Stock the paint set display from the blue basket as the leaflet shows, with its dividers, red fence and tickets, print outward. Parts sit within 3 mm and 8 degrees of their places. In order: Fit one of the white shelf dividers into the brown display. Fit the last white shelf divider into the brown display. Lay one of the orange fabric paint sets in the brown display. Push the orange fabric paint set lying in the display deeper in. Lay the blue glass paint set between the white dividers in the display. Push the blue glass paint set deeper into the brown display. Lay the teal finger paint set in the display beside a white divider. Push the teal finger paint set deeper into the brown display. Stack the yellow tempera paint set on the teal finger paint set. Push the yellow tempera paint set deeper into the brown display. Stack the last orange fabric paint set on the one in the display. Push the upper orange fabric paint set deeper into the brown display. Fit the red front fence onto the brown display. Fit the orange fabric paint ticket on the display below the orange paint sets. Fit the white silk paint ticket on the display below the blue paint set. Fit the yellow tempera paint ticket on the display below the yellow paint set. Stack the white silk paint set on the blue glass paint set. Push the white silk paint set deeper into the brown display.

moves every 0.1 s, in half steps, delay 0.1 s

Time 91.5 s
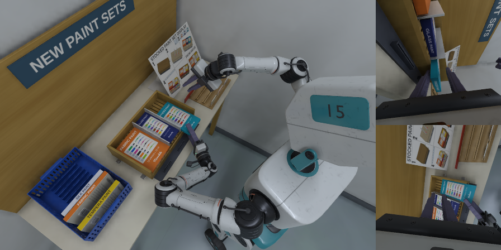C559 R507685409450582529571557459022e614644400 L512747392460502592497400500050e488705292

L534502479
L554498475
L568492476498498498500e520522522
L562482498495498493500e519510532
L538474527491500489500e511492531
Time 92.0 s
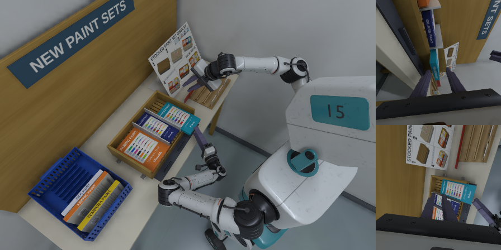C559 R507685409450582529571557459022e614644400 L526745387459505591494400503050e492709296

L514472541493500489500e504482524
L501480532495500491500
L488490523
L474496518
L466500519
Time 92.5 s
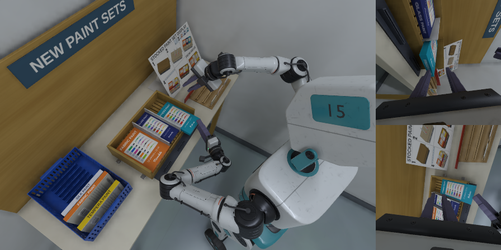C559 R507685409450582529571557459022e614644401 L525741395460511591488401507050e492705299

L462500519
L460500521
L462500521e490482497
L464502517
L475500514
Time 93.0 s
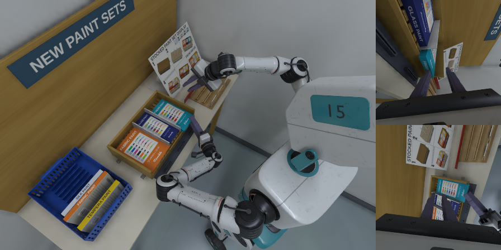C559 R507685409450582529571557459022e614644400 L515741401460511591488401506050e489702297

L483500509
L491500505
hold
hold
hold
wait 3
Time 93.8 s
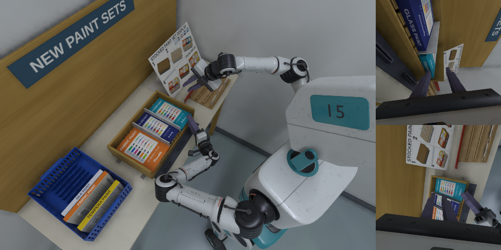C559 R507685409450582529571557459022e614644400 L513741402460511591488401507050e489701296

L502500500
L504500500
hold
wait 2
L516486481
L523472462498498500484
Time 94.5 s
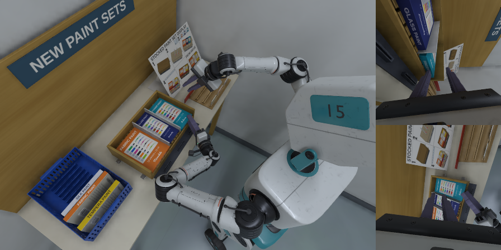C559 R507685409450582529571557459022e614644400 L515740400460511591488401507050e489701296

L499464446488492497500e482474478
L462462436478484496500e471454465
L431470440472480496500e468446455
L413478444470480495500e471442447
L406482447468478495500e473442445
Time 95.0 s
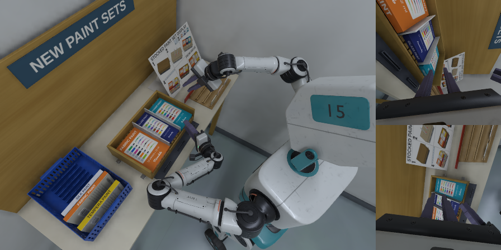C559 R507685409450582529571557459022e614644400 L503731385449530581483405524034e481689286

L406482445468478495500e481444448
L409484444468478495500e485448448
L407484441468478493500e489450447
L407490437468478493500e493458449
Re500500500 L410494432468478495500e496466455
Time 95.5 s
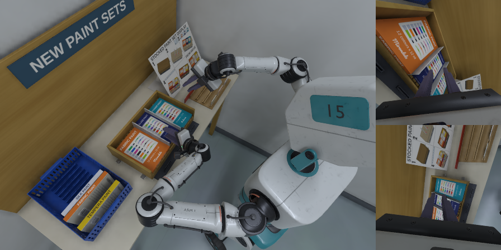C559 R507685409450582529571557459022e614644400 L478727369438554557471417547034e478676271

L422498433468478495500
L433502438468478495500
L445504445466478495500
L454506448466478495500
L460506452468478495500
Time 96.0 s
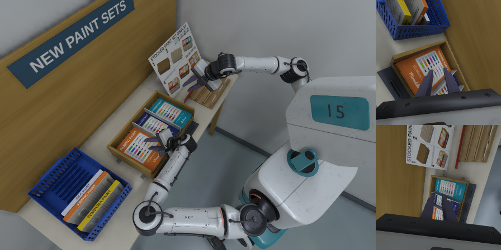C559 R507685409450582529571557459022e614644400 L461727352433570524456436562034e478670267

L462506452468478495500
L466504453468478495500
L466504453468480495500e503486528
L468506455468480495500
L468504455468478495500
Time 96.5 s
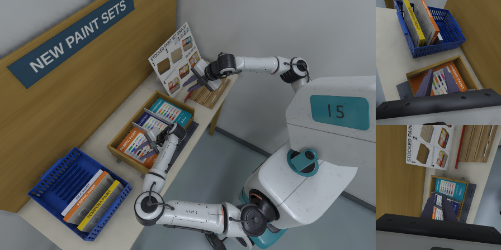C559 R507685409450582529571557459022e614644400 L451729340435575489440458568034e478668274

L470504453468478495500
L470502453468480495500
L470502455468480495500e509486537
L470502455468480495500e512474541
L470498455468478495500e514482545
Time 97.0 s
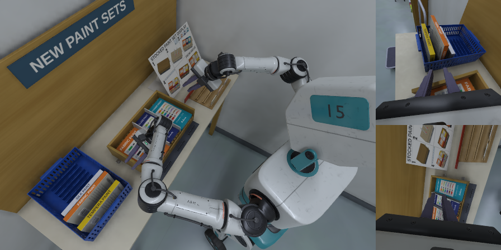C559 R507685409450582529571557459022e614644400 L443730327445570455425482564034e480665284

L472498457470480495500e512498541
L475500464474482496500
L479500470478486496500
L486498479484490499500
L491498485490494499500
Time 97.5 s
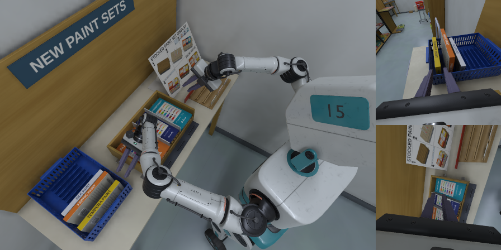C559 R507685409450582529571557459022e614644400 L437729318457559432415499553034e483667294

hold
hold
hold
hold
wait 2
L491514489
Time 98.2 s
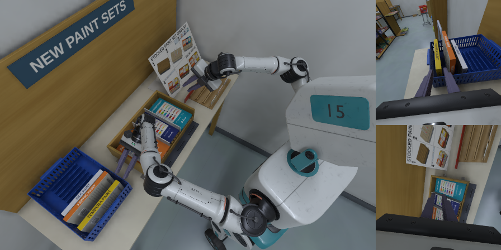C559 R507685409450582529571557459022e614644400 L436729317457558430415500552034e483667294

L484530476500500502500
L479536466
L477536464
L477532464
L479530466
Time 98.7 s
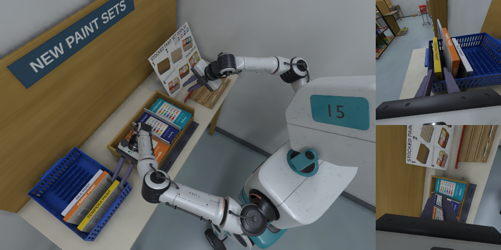C559 R507685409450582529571557459022e614644400 L431738308457557430415499552034e481671289

L482522474
L489514483
L497506492
hold
hold
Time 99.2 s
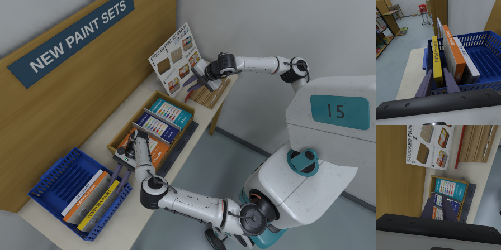C559 R507685409450582529571557459022e614644400 L428741304457557430415499552034e480673286

L500500500500500500485
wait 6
L500500500500500500495
hold
hold
L500472500
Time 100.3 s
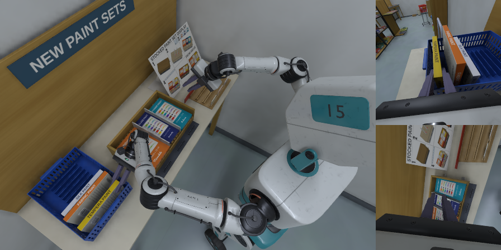C559 R507685409450582529571557459022e614644400 L428741304457557430415500552023e480673286

L500442500e499466490
L498412500e501452488
L500394500e503448488
L500388502
L502388500
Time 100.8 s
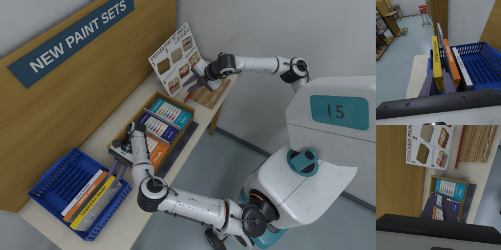C559 R507685409450582529571557459022e614644400 L428718304457558431415499553023e480661282

L502388502500502502500e512440495
L501392508502504502500e522424498
L504408524512510505500e519436490
L505428539521516508500e512458475
L506454547525520510500e507474468
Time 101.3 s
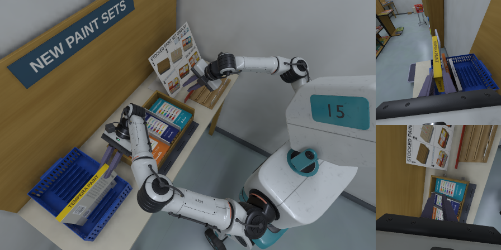C559 R507685409450582529571557459022e614644400 L429693309450563441419492558023e484645277

L508472549527522510500
L509478551527522508500
L511482553529520509500
L517486558529520509500
L525490560527522508500
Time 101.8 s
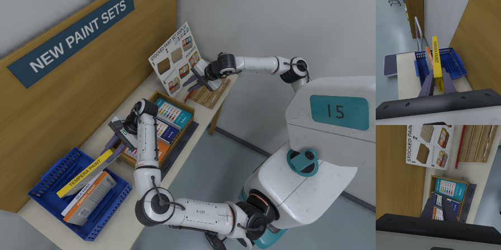C559 R507685409450582529571557459022e614644400 L432687324436571472434468568023e484643268

L533496563527522508500
L538502568529522509500e498504482
L544510570529520509500e497506488
L552514575529520509500e496508496
L559522578527522508500e498506504
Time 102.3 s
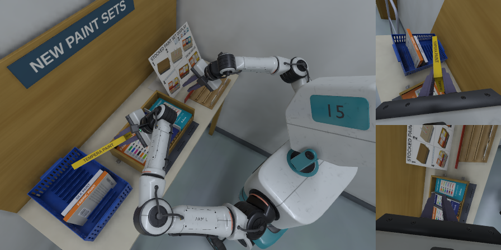C559 R507685409450582529571557459022e614644400 L443689343428569506452444567023e483645264

L565524582527522508500
L571528583529522509500
L573532581529522509500
L573534577527522508500
L572536571527520508500e495518536
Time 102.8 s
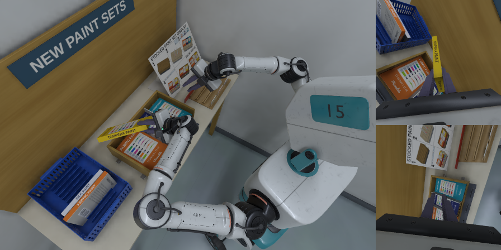C559 R507685409451582529571557459022e614644400 L462697365428557539471424557023e482649270

L571538565529520509500e495522536
L571540559530522507500e497528538
L570540552528522506500
L566540546527520508500
L565540540527520508500
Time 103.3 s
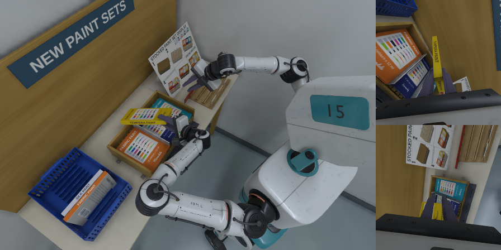C559 R507685409450582529571557459022e614644400 L481709380435538566486409539023e481658281

L565542536527520508500
L563542532527520508500e504554545
L564544528527520508500
L564544524527520508500
L562544522526520506500e513582529
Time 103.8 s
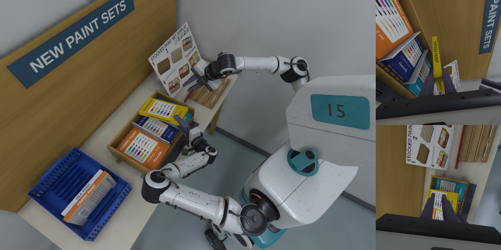C559 R507685409450582529571557459022e614644401 L498721389447514584498401515023e482675292

L556538521524518506500e514582519
L549530516522516506500
L537520511516512505500
L524514506510508505500e509530507
L510506503e504520498
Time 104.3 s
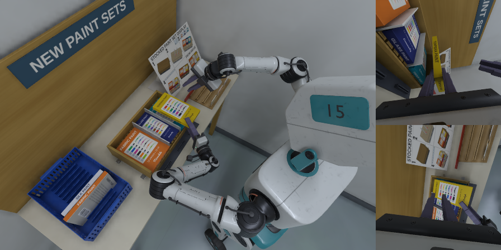C559 R507685409450582529571557459022e614644400 L510730393458498591503400499023e485691296

hold
hold
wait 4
L498496500
hold
hold
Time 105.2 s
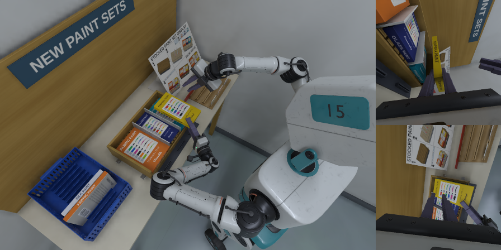C559 R507685409450582529571557459022e614644400 L510730393459498591503400499023e485691296

hold
L500502498504500500500
L498510498
L498520500
L500526500
L502530500e508530499
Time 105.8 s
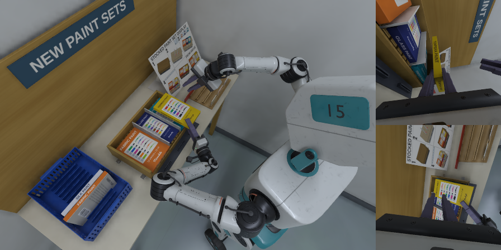C559 R507685409450582529571557459022e614644400 L510733393459497591503400498023e486694296

L502530500e507536491
L500526500500500498500e505528490
L500522498497500492500
L500514500497500492500
L500506500498500496500
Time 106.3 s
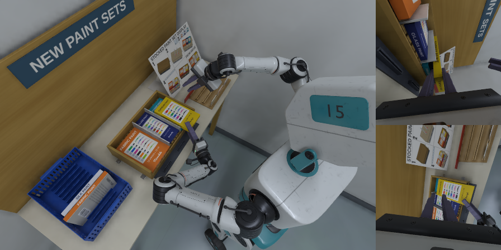C559 R507685409450582529571557459022e614644400 L510741393458501591499400500023e487700294

L500502500500500498500
hold
hold
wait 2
L500500500500500500527
hold
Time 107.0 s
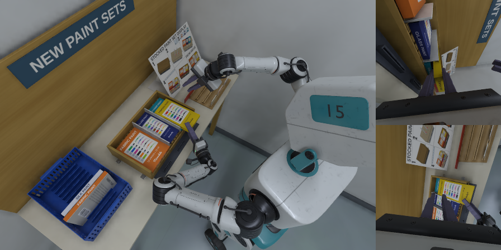C559 R507685409450582529571557459022e614644400 L510741393458503591497400501023e487699294

hold
hold
L500500498
hold
L513502493
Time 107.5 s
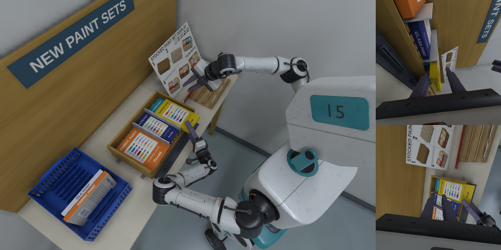C559 R507685409450582529571557459022e614644400 L510741393458502591497400501050e487699293

L532500481
L555502473500500500462
L571506474e526532526
L567514496498500498500e533530537
L546522528496500498500e533524539
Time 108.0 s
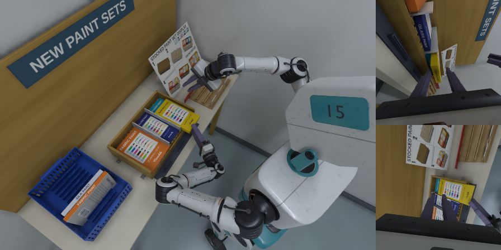C559 R507685409450582529571557459022e614644400 L523742387459503591496400501040e492706298

L520522542496500496500e523514530
L501512532e511502517
L490504517
L489502511
L489500507
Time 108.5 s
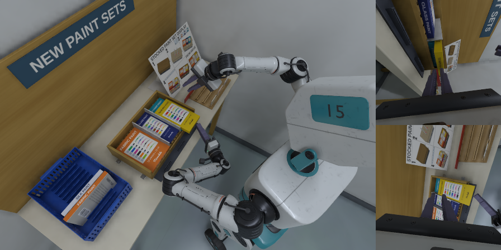C559 R507685409450582529571557459022e614644400 L526746395458505591494400503012e495707303

L490500505
L488500505
L487500507
L487500507
L487500507
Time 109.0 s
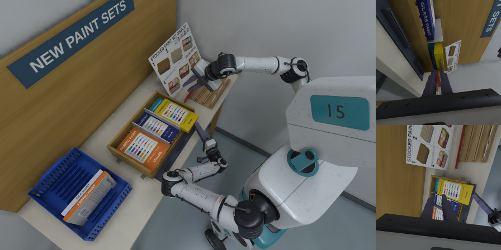C559 R507685409450582529571557459022e614644400 L523746397459505591494400503012e494706302

L489500507
L490500505
L490500505
L489500507
L489500507
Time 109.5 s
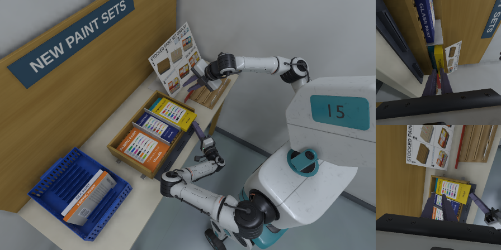C559 R507685409450582529571557459022e614644400 L520746398459505591494400503012e493705301

L487500507
L488502505
L488502505
L489500507
L489500507
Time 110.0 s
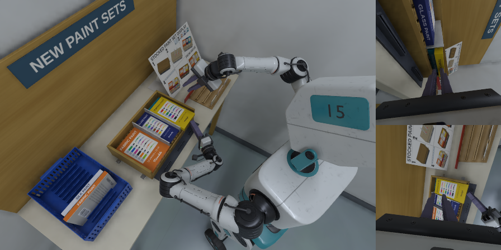C559 R507685409450582529571557459022e614644400 L517746400459505591494400503012e492704300

L487500507
L487500507
L489500507e498490504
L490500505
L490502505
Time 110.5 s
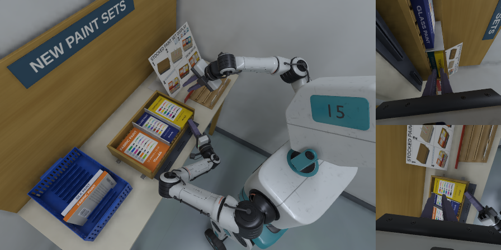C559 R507685409450582529571557459022e614644400 L514746401459505591494400503012e491703301

L490502505
L489500507
L491500505
L494500503
hold
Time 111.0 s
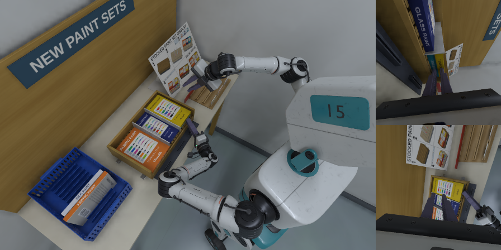C559 R507685409450582529571557459022e614644400 L512746403459505591494400503012e491702300

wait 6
L500502502
hold
L500502500
hold
hold
L516486483
L525470464498498500521
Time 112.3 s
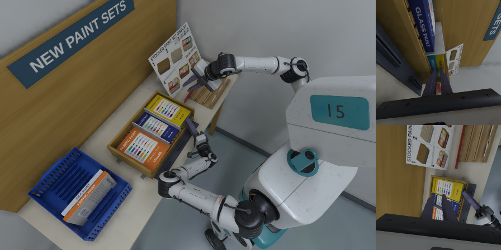C559 R507685409450582529571557459022e614644400 L512746402458505591494400503012e491702300

L505458444492494499500e476472476
L476452432484490497500e466454459
L446454431480486496500e459444442
L423458435476482496500e460438432
L411466440474480494500e466436429
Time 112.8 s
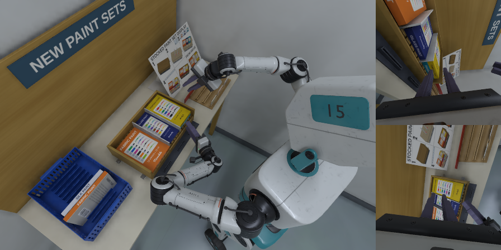C559 R507685409450582529571557459022e614644400 L507735386451518585491402515033e482690287

L407472441472480494500e474436427
L401480445472480496500e481442426
L398484451470480495500e488450433
L396490455470478493500e493454447
Re500496498 L395494457470478493500e498458460
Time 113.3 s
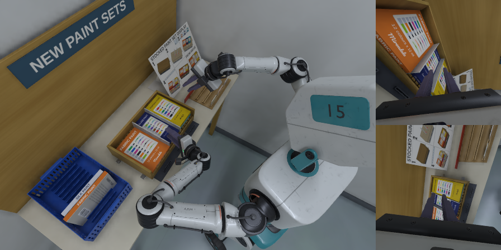C559 R507685409450582529571557459022e614644401 L480728371439542567481410538033e477675268

L399498459468478493500
L403502459468478493500
L411500462468478493500
L421500461468478493500
L431498460470478493500
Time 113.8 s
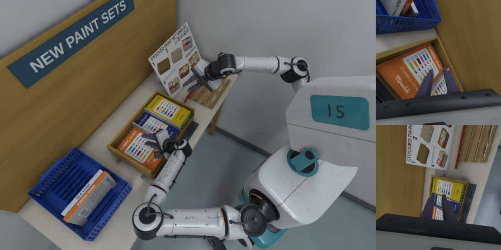C559 R507685409450582529571557459022e614644400 L454728360431562538465426557033e478668265

L439496458470478495500e504474526
L451494460468478495500e503476530
L457492460468478493500e505482539
L465494461470478493500
L470492459470480495500
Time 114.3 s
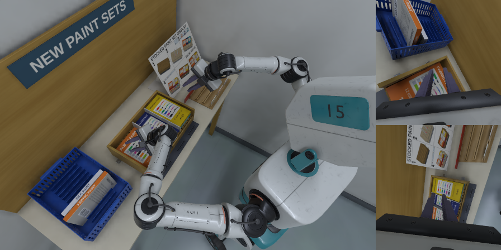C559 R507685409450582529571557459022e614644400 L439726349431572505448447567033e479663273

L474490459468480495500
L475490460468478493500
L477490460470478493500
L477488460470480495500
L477488460468480495500
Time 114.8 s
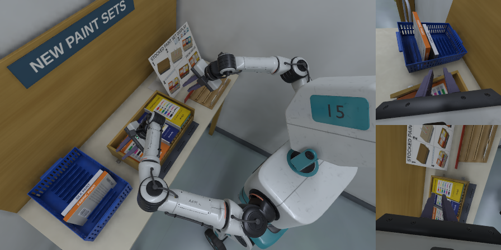C559 R507685409450582529571557459022e614644400 L432724338438573470432470567033e481661285

L477488460468478493500
L477488462470478493500
L479488462470480495500
L483488466474484498500
L484488474478486498500
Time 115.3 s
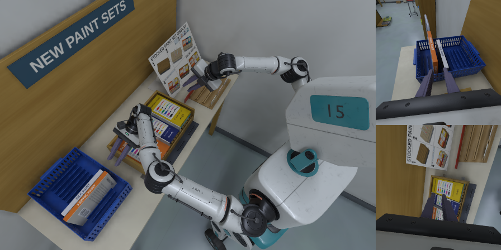C559 R507685409450582529571557459022e614644400 L427720327452563440419493558033e486665300

L487490483486490499500
L495494488490494499500
hold
hold
hold
